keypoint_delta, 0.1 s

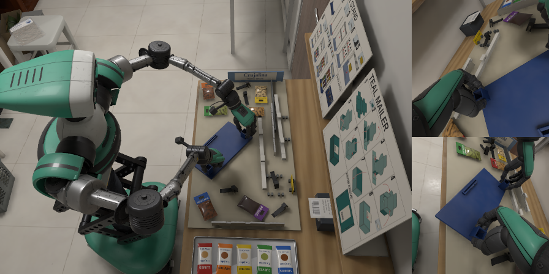R -81 1230 709, -14 98 -16, 61 21 76, 21, tips 18 29 124, 23 66 127, 6 65 125, -10 43 56, -22 41 51. L 68 1227 878, -1 100 0, -78 -1 63, 20, tips 14 -36 123, 21 -70 127, 3 -72 128, -12 -58 122, -28 -59 110. Base. Camera 2079, -6 82 57, 100 7 0

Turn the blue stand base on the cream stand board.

R513495494519502504496496485t500531487i497478492m499485494r500499500l500500500 L487495514509499488489499512t504475489i499524492m501519493r500499500l500500500 B500500500
